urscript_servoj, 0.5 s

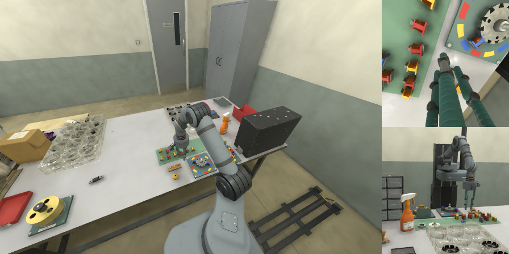R joints 39 -50 47 95 -12 44 27, 575 -20 63, -1 -1 -100, -45 -89 2, 36. Torso joints 758. Base. Camera 20 138 820, 71 -28 -64, -37 -93 0
servoj([0.6728, -0.8737, 0.8241, 1.6654, -0.2136, 0.7744, 0.4777])
rq_move(184)
set_torso([0.758])
set_base([0.000, 0.000, 0.0000])

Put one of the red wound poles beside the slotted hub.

servoj([0.4221, -0.7183, 0.9809, 1.3342, -0.2641, 0.9640, 0.4971])
